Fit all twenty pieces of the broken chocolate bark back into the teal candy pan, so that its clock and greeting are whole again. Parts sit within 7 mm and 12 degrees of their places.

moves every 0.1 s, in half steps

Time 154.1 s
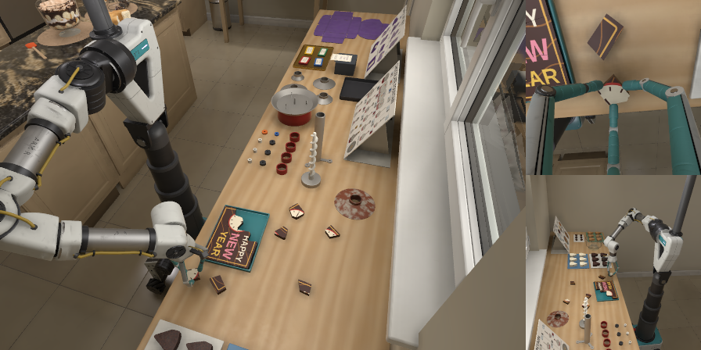C545 R435738380500600501419500442036t500475699i520512699m478513699e370614344

R582478599498528500500
R593484615498532500500m505496498
R595490619498534500500
R595494621500534500500
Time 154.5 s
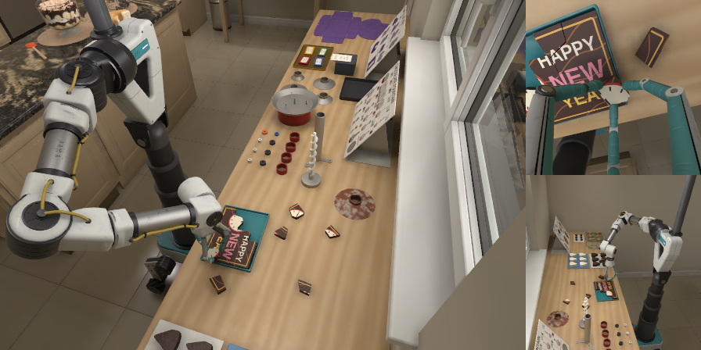C545 R451736399500600500409500458036t500475699i520512699m478513699e392620345

R595498621500534500500e638544536
R595502619500532500500e637542546
R595502617500532498500i495497498m506496499e629540555
R582504601500528498500e605536554
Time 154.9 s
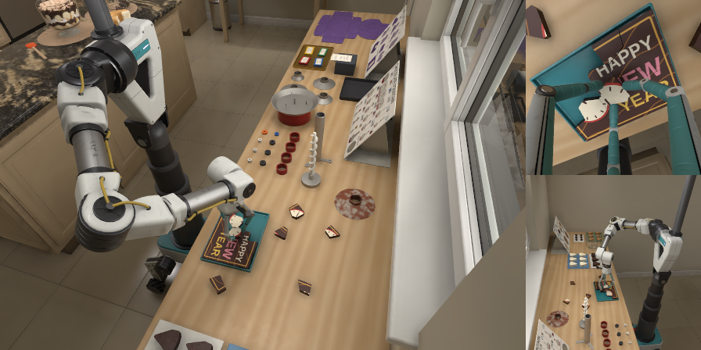C545 R468737419500600500403500476036t500475699i520511699m478513699e417628352

R563504581500522498500e577528546
R535502548500514498500i495498499m506495498
hold
R502498506t500505499m507495498
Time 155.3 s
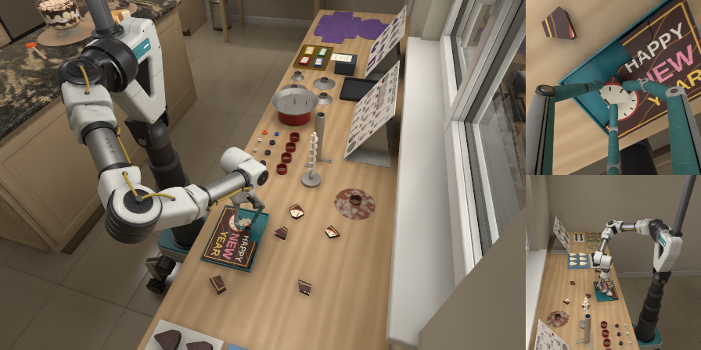C545 R474737427500600500401500485036t500475699i519511699m478513699e428632359

hold
hold
R500504502502500502500
R500512502504500506500
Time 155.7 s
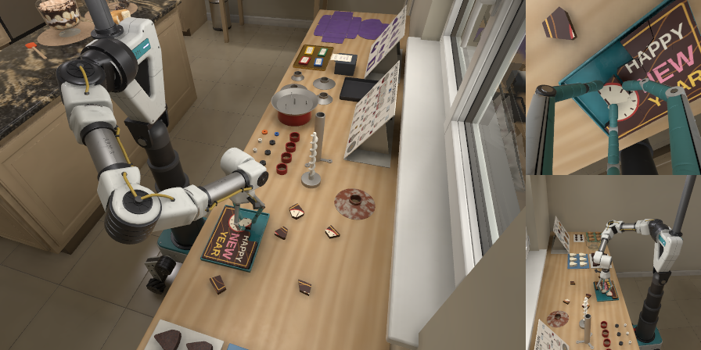C545 R474738427500600500401500484036t500475699i519512699m478513699e428632359

R500516502503500510500
R502516504499500510500
R502510506495500510500
R500506506
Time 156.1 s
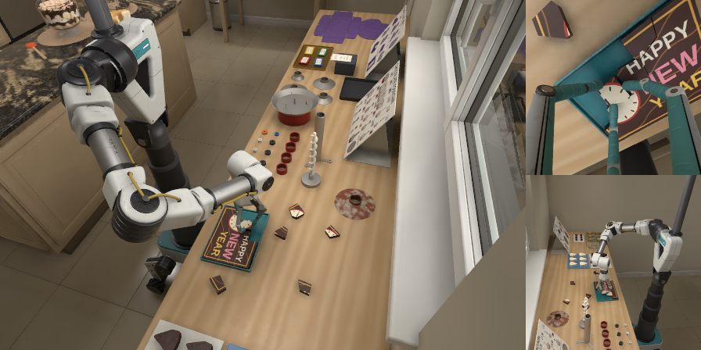C545 R474741427494600500401494485036t500475699i519512699m478513699e430634361

R496502502496500504500
R492500500
R492498498
R494498500
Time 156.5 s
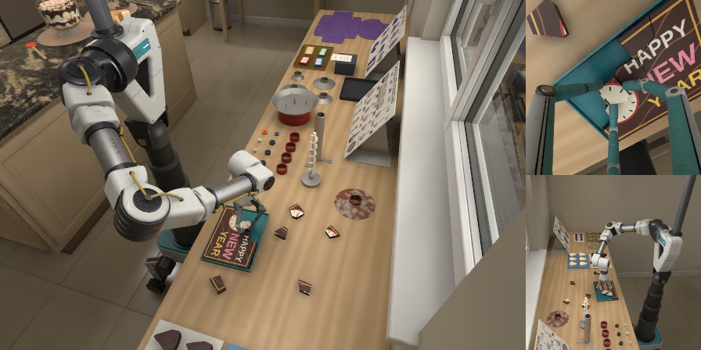C545 R473741427492600499401492485036t500475699i519512699m478513699e431634362

hold
R496498502
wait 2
Rt500502499i497499499m504498499
Rt500501500i500501500m500500501
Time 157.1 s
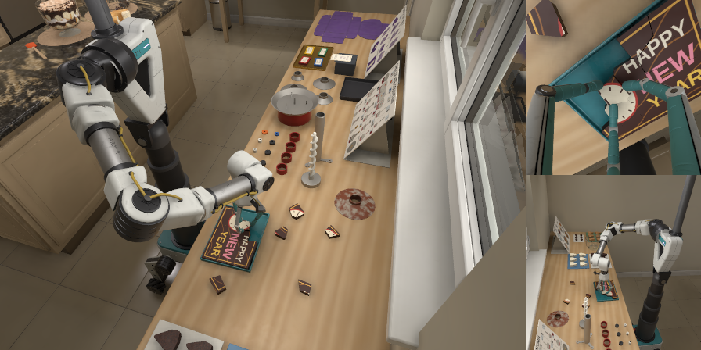C545 R473741426492600499401492485036t500475699i520512699m478513699e430634361

Rt500499500i501501500m499501500
Rt500498500i502501500m498501500
Rt500498500i502501500m498501499
R500492502t500497500i503501500m498501500
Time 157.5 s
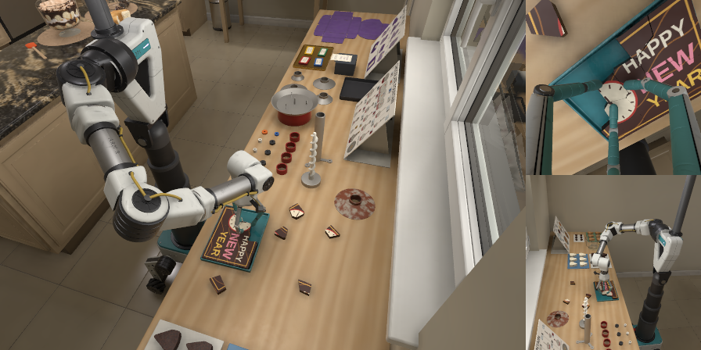C545 R473741426492600499401492485041t500473699i522513699m476514699e430634361

R498486502500500498500t500492500i508505500m493504500
R504480502502498494500t500490500i510506500m492504500
R528482500502496492500t500493500
R562486496502492494500i504502500
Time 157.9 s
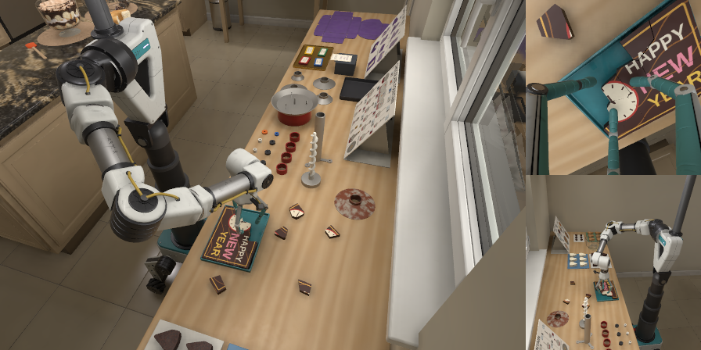C545 R476738426496600500402496483061t500463699i531519699m468519699e430633360

R608490492500488494500
R644492490500484496500
R663492487502482494500e571498552
R669494486502482496500
